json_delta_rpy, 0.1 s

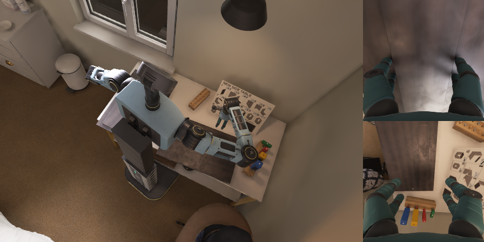R 390 -268 1105, 0 0 -100, 96 30 0, 85, tips 19 -50 131, 19 50 131, -19 50 131, -19 -51 131. L 195 308 797, 0 0 -100, -21 98 0, 112, tips 19 69 130, 19 -69 129, -19 -69 130, -19 69 130. Base. Camera -315 -355 2448, 36 19 -91, 62 -78 8

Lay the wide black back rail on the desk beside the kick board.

{"right": {"grip": 0.75}, "left": {"thumb": {"thumb_x": 0.0, "thumb_y": -2.9, "thumb_z": 0.3}, "index": {"index_x": 0.0, "index_y": 1.3, "index_z": 1.2}, "middle": {"middle_x": 0.0, "middle_y": 3.9, "middle_z": -0.1}, "ring": {"ring_x": 0.0, "ring_y": -3.5, "ring_z": -0.3}}}
